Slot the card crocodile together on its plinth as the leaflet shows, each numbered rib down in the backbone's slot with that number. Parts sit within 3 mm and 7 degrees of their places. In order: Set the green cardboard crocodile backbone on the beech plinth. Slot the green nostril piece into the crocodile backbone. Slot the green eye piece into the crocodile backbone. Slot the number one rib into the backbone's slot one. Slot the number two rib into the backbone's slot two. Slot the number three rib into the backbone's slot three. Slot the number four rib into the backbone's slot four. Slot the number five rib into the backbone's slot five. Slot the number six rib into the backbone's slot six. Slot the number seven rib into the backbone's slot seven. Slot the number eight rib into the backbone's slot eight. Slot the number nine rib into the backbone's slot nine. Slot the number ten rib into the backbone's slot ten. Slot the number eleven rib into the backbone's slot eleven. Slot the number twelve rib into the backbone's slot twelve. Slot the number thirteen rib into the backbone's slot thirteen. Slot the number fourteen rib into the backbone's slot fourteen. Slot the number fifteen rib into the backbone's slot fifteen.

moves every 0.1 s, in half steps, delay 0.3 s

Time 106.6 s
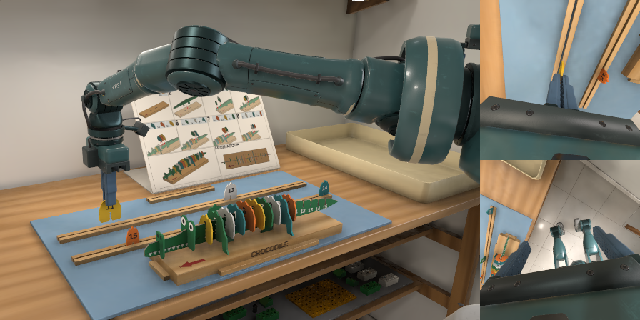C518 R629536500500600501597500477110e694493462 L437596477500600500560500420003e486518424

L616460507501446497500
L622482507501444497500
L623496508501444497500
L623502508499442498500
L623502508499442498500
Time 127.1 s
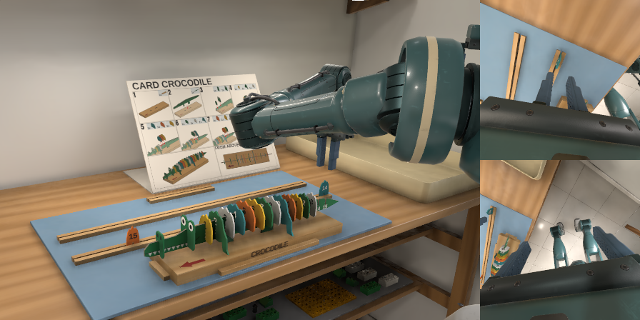C518 R629536500500600501597500477110e694493462 L556594533500600499566500425024e509553475

hold
hold
L499518498500500500489
L499532498
L499532498
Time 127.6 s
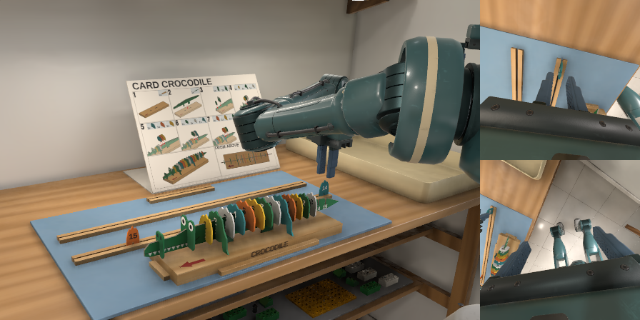C518 R629536500500600501597500477110e694493462 L556598535500600500558500419024e511554476

L500522500
hold
hold
hold
L500500500500500500488
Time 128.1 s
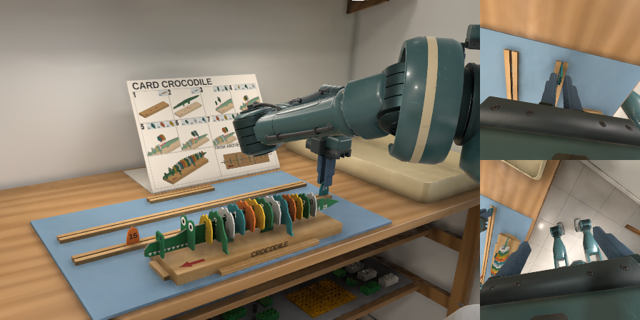C518 R629536500500600501597500477110e694493462 L556605534500600500558500419013e511556475

hold
hold
hold
hold
hold
L500484500
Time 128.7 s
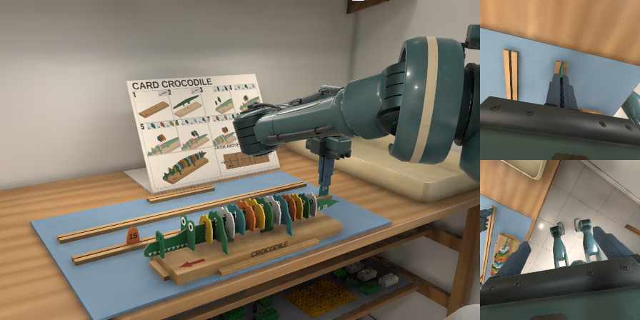C518 R629536500500600501597500477110e694493462 L556605534500600500558500419003e511556475

L499462498500496500500
L496434491500482500500
L494414479500466500500
L488404464501448502500
L484412448500434500500e468454482
L481438432500428500500e454452464
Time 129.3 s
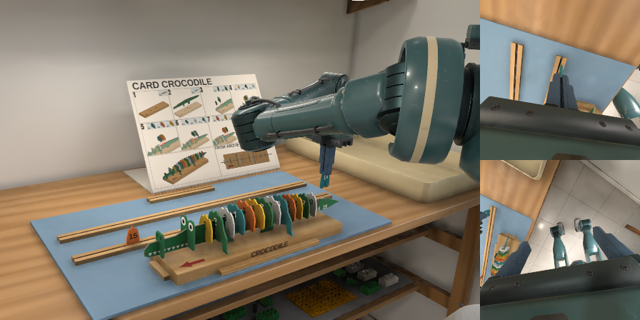C518 R629536500500600501597500477110e694493462 L556595533500600500565500424003e510554475

L477464419497426499500
L477486412497424499500
L476498415497424499500
L477504419497424499500
L479510422499424498500
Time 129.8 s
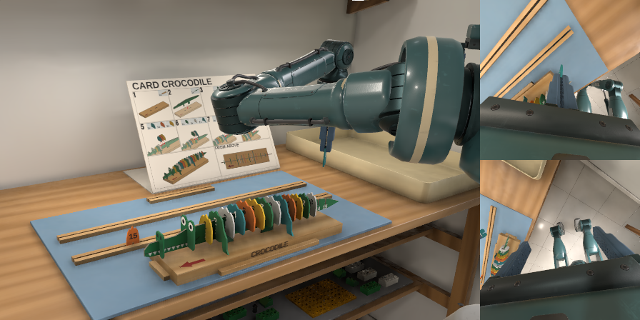C518 R629536500500600500597500477110e694493462 L551577516499600502597501477003e500544467

L484526436500428500500
L488540453500436500500
L493540471499456498500
L496532484499476498500
L500518494500490500500
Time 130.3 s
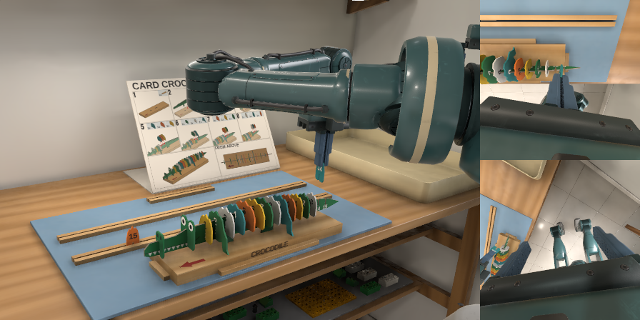C518 R629536500500600501597500477110e694493462 L546581497498600502590501544003e489531449

hold
L500500500
hold
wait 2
L503502501
L504506500497500499500
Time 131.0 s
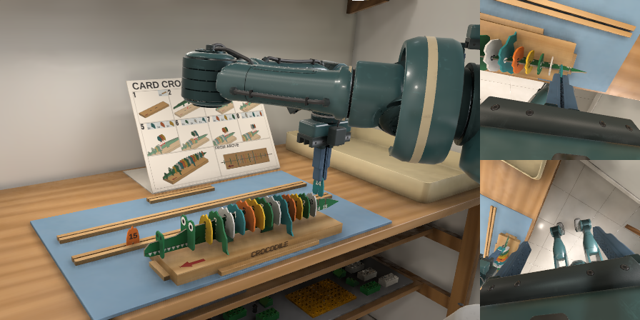C518 R629536500500600501597500477110e694493462 L545586494498600502582500558003e488528445

L504510499
L502512499
L502518499
L500526500
L500532500
L500532500
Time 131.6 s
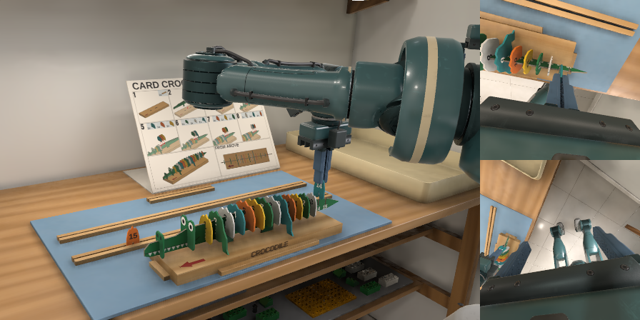C518 R629536500500600501597500477110e694493462 L545589494499600501582501558003e488529446

L500524500
L500516500
L500508500
hold
hold
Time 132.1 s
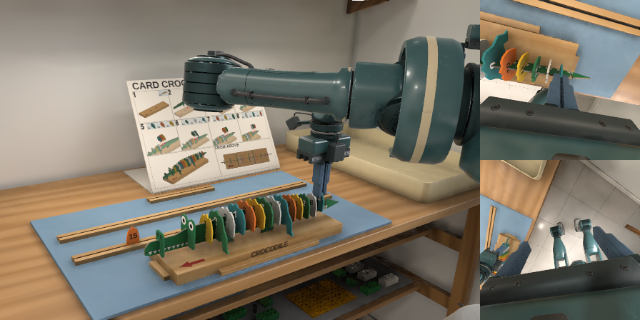C518 R629536500500600501597500477110e694493462 L545596494498600501582501558003e488530447

L500500500500500500510
hold
hold
hold
hold
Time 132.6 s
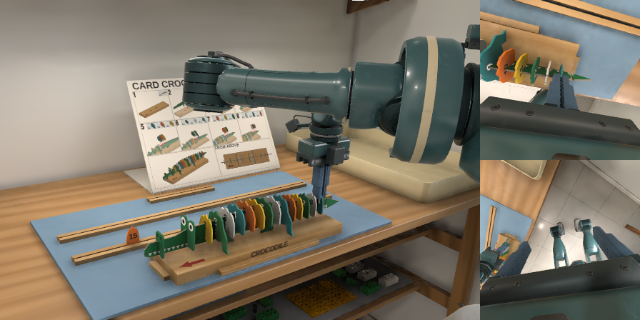C518 R629536500500600501597500477110e694493462 L545597494499600501582501558008e488531447

hold
L500482500
L497464499
L493450498500502500500
L484448493500508500511
L462464485500518500500
L437488475500530500500
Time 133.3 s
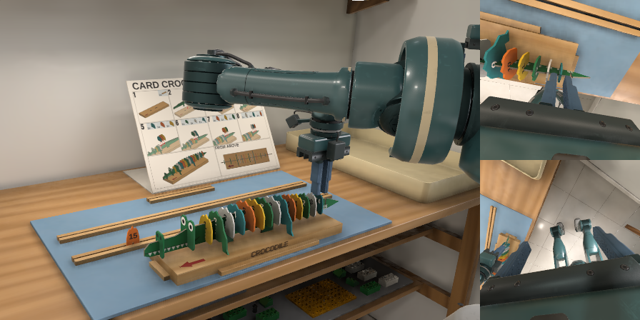C518 R629536500500600501597500477110e694493462 L545593494499600501582501558013e488529446

L412498467500544500500
L396500463500552500500
L386500460500554500500e518428403
L386500460499554498500e520450413
L384500461499556498500e519468426
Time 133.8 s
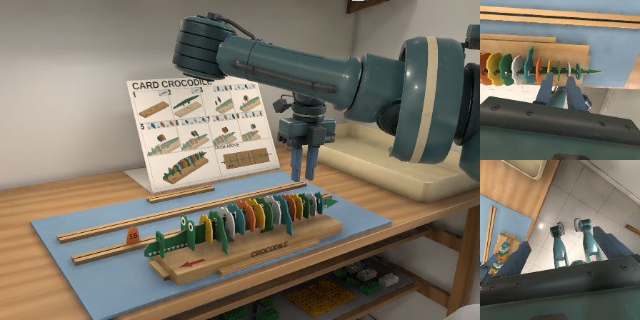C518 R629536500500600501597500477110e694493462 L529585488499600501594501534024e488507426

L384500461500558500500e517482438
L386500460501558502500
L385500458501556502500
L384500459501556502500
L384502459499556503500
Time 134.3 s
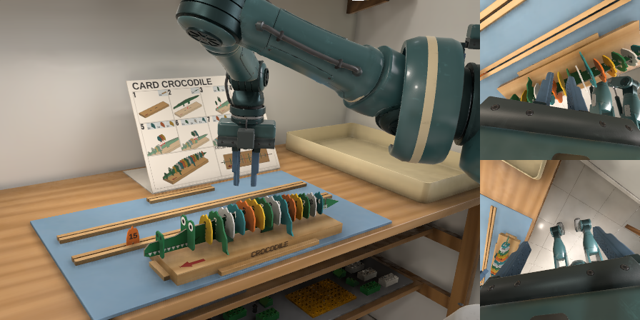C518 R629536500500600501597500477110e694493462 L501585478500600501599500489024e492500409

L384512459498556501500
L387526462500556500500
L401546465500550500500
L421560472501540502500
L449554483501528502500
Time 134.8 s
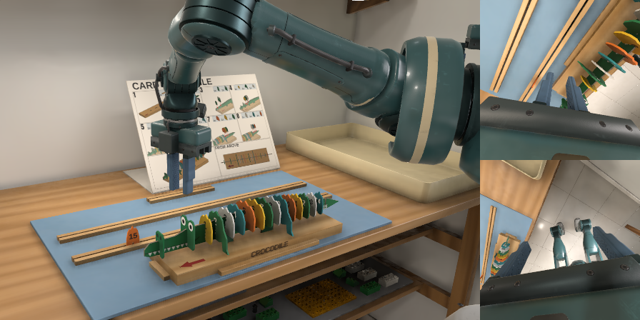C518 R629536500500600501597500477110e694493462 L470586466501600500581500441024e493502401

L472536494499516503500
L490518497
L498506501
hold
hold
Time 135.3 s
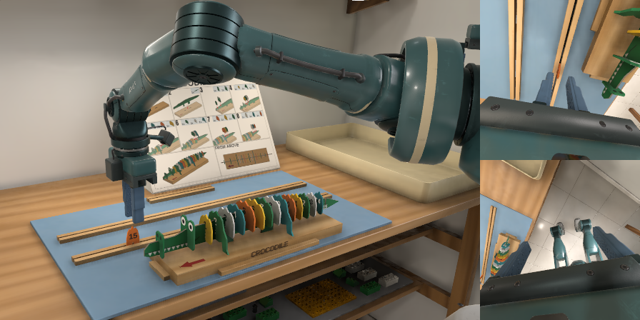C518 R629536500500600501597500477110e694493462 L452599459501600500559499419024e490511403

L500516500500500500489
L498530501
L498530501
L498522501503500501500
L500510500
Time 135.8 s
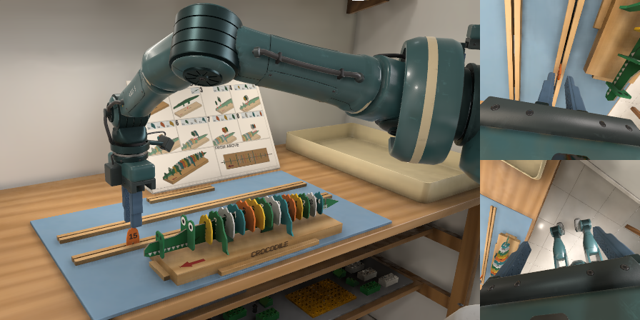C518 R629536500500600501597500477110e694493462 L451602459501600499558499419015e489512404

hold
L500500500
L500500500498500501488
hold
L500500500
hold
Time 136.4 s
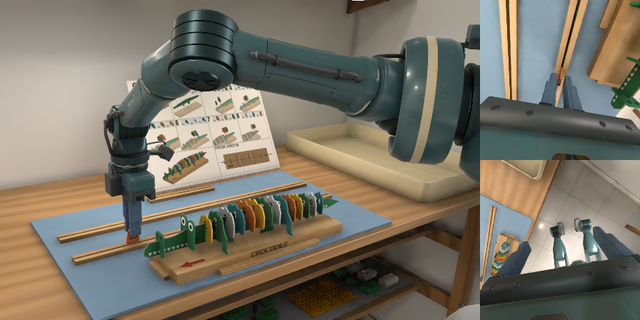C518 R629536500500600501597500477110e694493462 L451605459500600501558500419013e489513405

hold
hold
L500482500
L504460500
L520432507500492500500
L541412517500482500500
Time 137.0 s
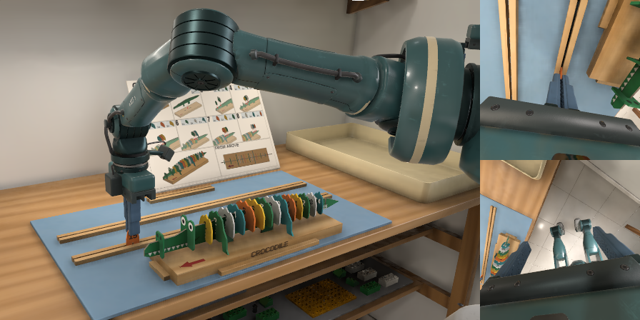C518 R629536500500600501597500477110e694493462 L451605459500600500558500419003e489513406

L568406525500470500500
L589416532501460497500
L605440539501452497500
L613466542499448498500
L618486545499446498500
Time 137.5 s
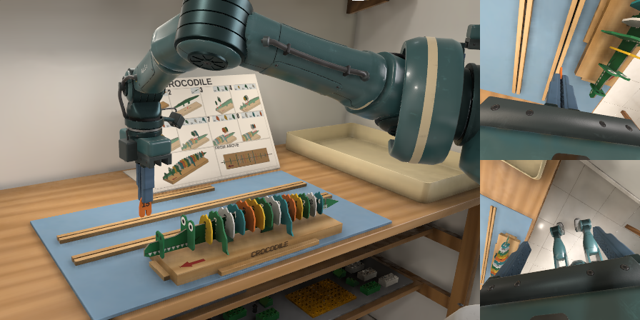C518 R629536500500600501597500477110e694493462 L459587462499600500568501427003e492505400

L620496544499446498500e496488529
L620500544501446497500
L620502544501444497500
L620502544499444498500
L618502545499446498500
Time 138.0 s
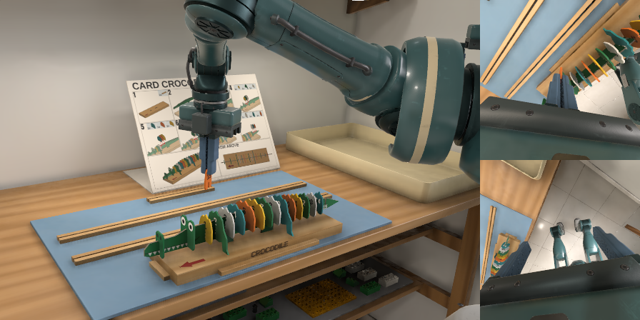C518 R629536500500600501597500477110e694493462 L489578474499600500594501466003e495497404

L617502543502446499500
L615500542502446499500
L605502539501450497500
L593504537501456497500
L583514532502462499500
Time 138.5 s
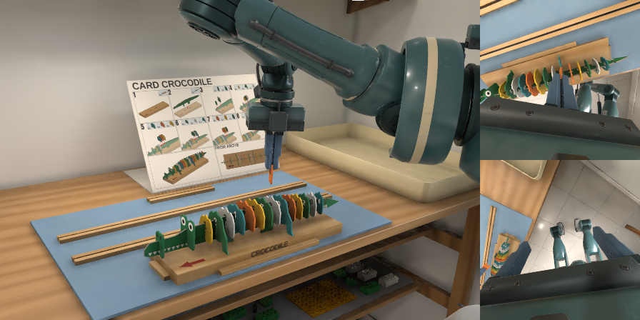C518 R629536500500600501597500477110e694493462 L521578486498600501599502516003e491499421

L571532529502466499500
L554544524500474500500e516642564
L531540514500484500500e518580536
L515526505
L504514499
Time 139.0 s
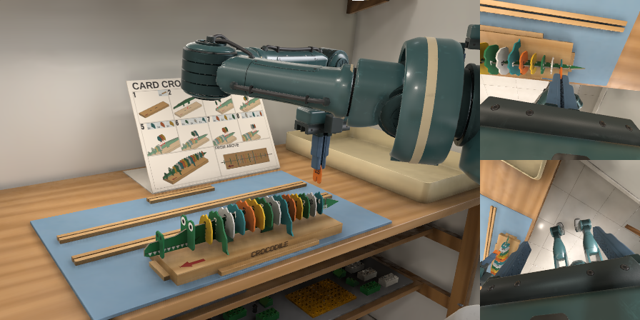C518 R629536500500600501597500477110e694493462 L545581495499600502585500552003e488529446

L502504499
hold
hold
L502508499
L504516500
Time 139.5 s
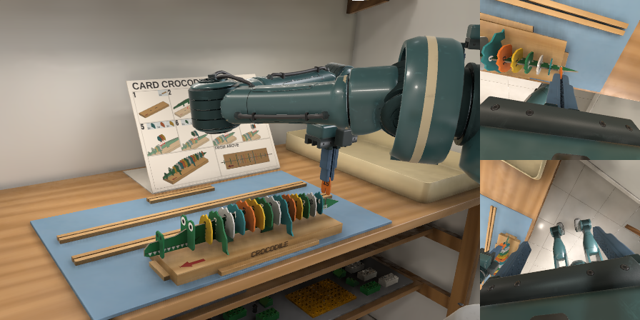C518 R629536500500600501597500477110e694493462 L550588497498600502581500558003e491540451

L504522500
L500524500
L500528500
L500528500
L500524500
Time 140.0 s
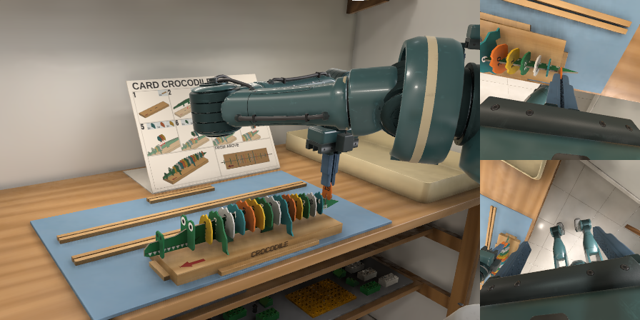C518 R629536500500600501597500477110e694493462 L550591497498600501582500558003e491542452

L499516498
L499508498
hold
hold
L500500500
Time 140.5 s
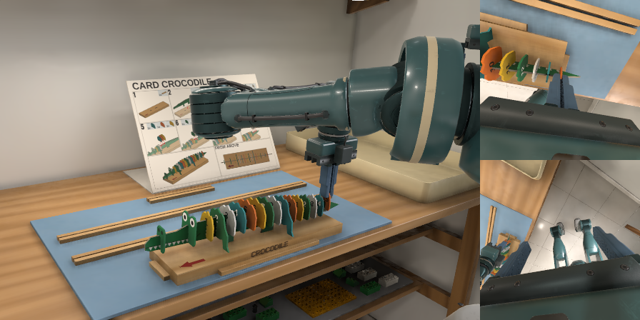C518 R629536500500600501597500477110e694493462 L550597497498600502582501558003e491543451

L500500500498500501510
hold
hold
hold
hold
hold
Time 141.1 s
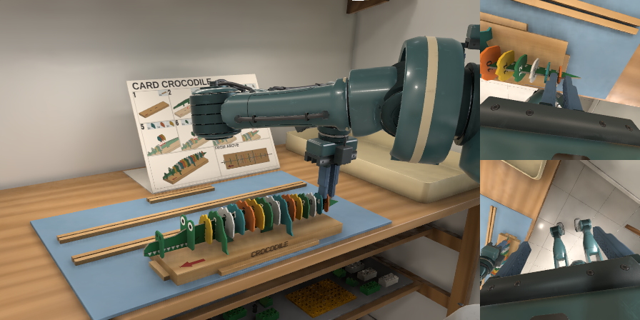C518 R629536500500600501597500477110e694493462 L550597497498600501582501558013e491543451

L500482500
L500460500500500500528
L501434497
L503416492
L509410486
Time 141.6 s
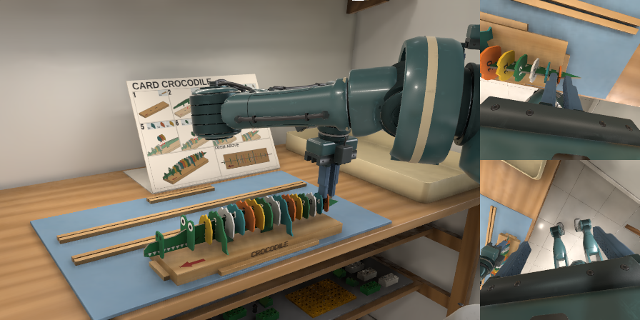C518 R629536500500600501597500477110e694493462 L550596497498600501582501558013e491543451

L514418480
L514440480e507492519
L511462483e502484512
L505482492
L501496497500500500500
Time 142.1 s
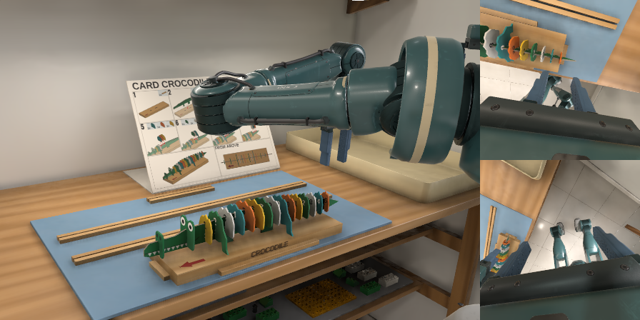C518 R629536500500600501597500477110e694493462 L552575494498600501581501558041e492541454

hold
hold
hold
hold
hold
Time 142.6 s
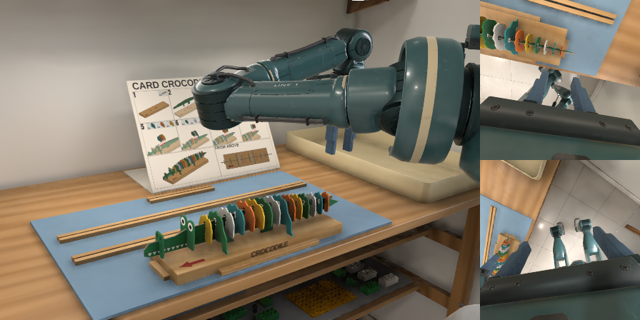C518 R629536500500600501597500477110e694493462 L553570492498600501581501558041e493539456

hold
hold
hold
hold
hold
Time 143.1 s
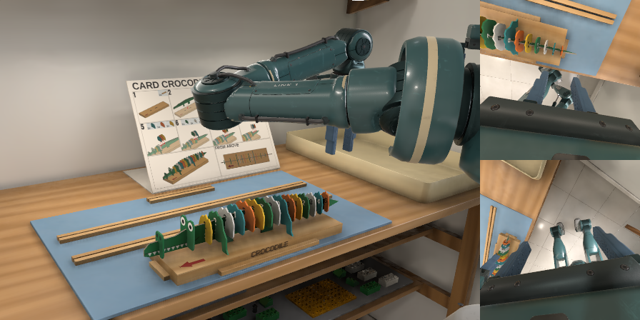C518 R629536500500600501597500477110e694493462 L553570492498600501581501558041e493539456

hold
hold
hold
hold
hold
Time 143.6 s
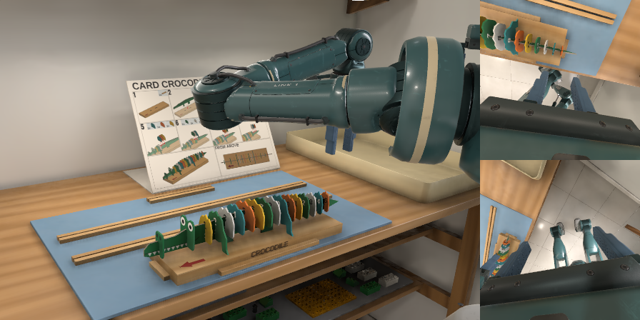C518 R629536500500600501597500477110e694493462 L553570492498600501581501558041e493539456

done
